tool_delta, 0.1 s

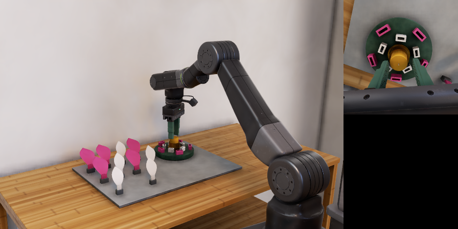R 16 532 1586, 1 100 0, -41 0 -91, 44. Base. Camera 1430, 0 27 96, 100 -1 0

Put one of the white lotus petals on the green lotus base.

R498532474500499511500 B500500500
